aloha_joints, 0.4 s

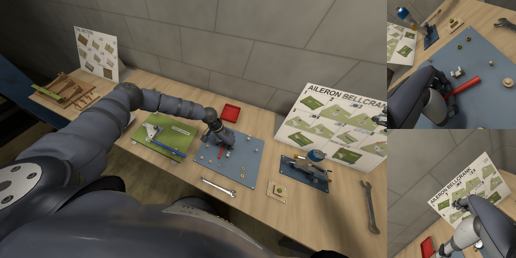R joints -10 58 44 131 -110 76 -81, 462 -384 359, 58 69 -43, 63 -72 -29, 96, tips 15 -12 123, 21 106 124, 4 106 125, -13 107 122, -28 104 102. L joints 73 21 -107 86 101 -35 -42, 454 -42 -4, 0 0 -100, 10 99 0, 1, tips 18 -34 106, 19 -56 108, 6 -44 69, -10 -40 61, -21 -39 55. Torso joints 760. Base. Head 17 56. Camera 118 20 612, 54 16 -83, 29 -96 0
[1.281, 0.360, -1.867, 1.510, 1.754, -0.612, -0.724, 0.01, 0.018, -0.034, 0.106, 0.019, -0.056, 0.108, 0.006, -0.044, 0.069, -0.010, -0.040, 0.061, -0.021, -0.039, 0.055, -0.178, 1.019, 0.769, 2.280, -1.921, 1.318, -1.413, 1.00, 0.015, -0.012, 0.123, 0.021, 0.106, 0.124, 0.004, 0.106, 0.125, -0.013, 0.107, 0.122, -0.028, 0.104, 0.102, 0.760, 0.000, 0.000, 0.000, 0.293, 0.972]

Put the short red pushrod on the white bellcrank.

[1.292, 0.366, -1.874, 1.520, 1.757, -0.607, -0.715, 0.00, 0.018, -0.040, 0.104, 0.020, -0.050, 0.105, 0.006, -0.044, 0.065, -0.010, -0.040, 0.058, -0.021, -0.040, 0.052, -0.179, 1.017, 0.769, 2.281, -1.922, 1.317, -1.414, 1.00, 0.015, -0.012, 0.123, 0.021, 0.106, 0.124, 0.004, 0.106, 0.125, -0.013, 0.107, 0.122, -0.028, 0.104, 0.102, 0.761, 0.000, 0.000, 0.000, 0.294, 0.972]
